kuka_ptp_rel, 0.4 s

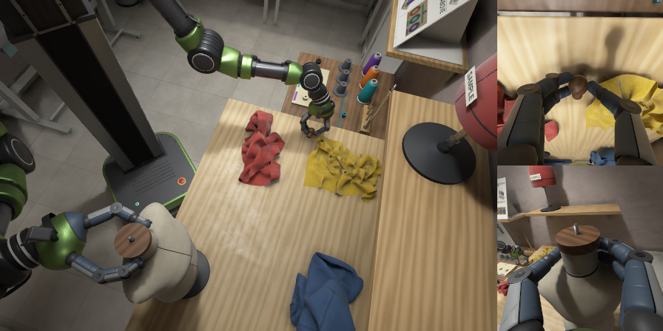R joints 0 34 86 89 -100 35, 701 4 457, 53 84 -13, 84 -54 0, 46, tips 0 -33 145, 12 29 146, -12 32 146. L joints 52 24 64 23 -52 161, 492 645 37, 11 -15 -98, 80 60 0, 20, tips 0 18 145, 12 -20 147, -12 -19 146. Torso joints 694. Camera 862 104 926, -37 25 -89, 52 86 3

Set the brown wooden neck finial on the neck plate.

R: GRIP(31.5)
R: SET_thumb({thumb_x 0.0, thumb_y 1.2, thumb_z -0.7})
L: PTP_REL {A1 0.02, A2 -0.11, A3 1.95, A4 -0.47, A5 -1.72, A6 0.83}
L: GRIP(5.7)
L: SET_thumb({thumb_x 0.0, thumb_y -1.1, thumb_z -0.1})
L: SET_middle({middle_x 0.0, middle_y 1.2, middle_z 0.0})
